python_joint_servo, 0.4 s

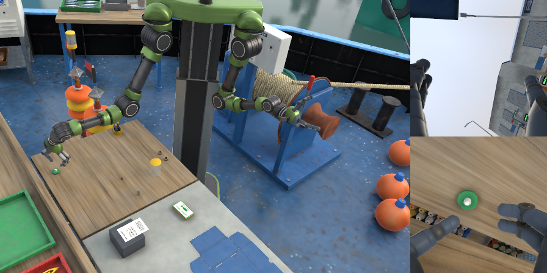R joints 50 23 70 -33 -71 -119, 406 -685 869, 3 2 -100, 27 96 3, 47, tips 0 -33 130, 12 31 130, -12 32 131. L joints 44 -20 141 1 -35 -1, 402 522 1299, 59 55 59, 43 40 -81, 126, tips 0 75 145, 12 -74 147, -12 -74 147. Torso joints 706. Base. Camera 1721 -59 2178, -78 6 -63, 0 100 10
right.servo_j([0.867, 0.396, 1.223, -0.568, -1.242, -2.071])
right.gripper.move(0.047)
right.move_thumb(0.000, -0.033, 0.130)
right.move_index(0.012, 0.031, 0.130)
right.move_middle(-0.012, 0.032, 0.131)
left.servo_j([0.763, -0.356, 2.461, 0.019, -0.607, -0.017])
left.gripper.move(0.126)
left.move_thumb(0.000, 0.075, 0.145)
left.move_index(0.012, -0.074, 0.147)
left.move_middle(-0.012, -0.074, 0.147)
torso.move(0.706)
base.move(0.000, 0.000, 0.000)

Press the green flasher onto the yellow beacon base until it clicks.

right.servo_j([0.892, 0.452, 1.082, -0.591, -1.157, -2.054])
right.move_thumb(0.000, -0.032, 0.130)
right.move_index(0.012, 0.031, 0.131)
right.move_middle(-0.012, 0.031, 0.131)
left.servo_j([0.763, -0.355, 2.460, 0.018, -0.607, -0.015])
